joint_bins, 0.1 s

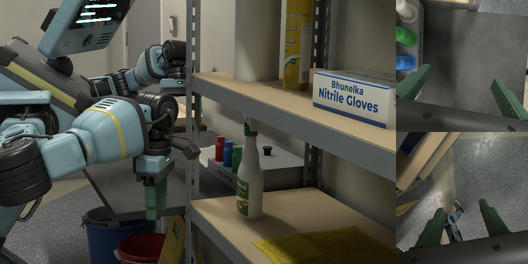R joints 123 94 -74 130 100 -102 62, 342 -428 135, 1 0 -100, -42 -91 0, 55. L joints 117 45 -59 107 -77 99 155, 490 169 199, 1 -35 -94, -100 0 -1, 99. Torso joints 310. Base. Camera 197 -1641 576, 18 96 -22, 98 -19 1

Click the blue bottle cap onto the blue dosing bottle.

128 128 128 128 128 129 128 127 128 133 128 140 132 125 137 242 129 128 128 128
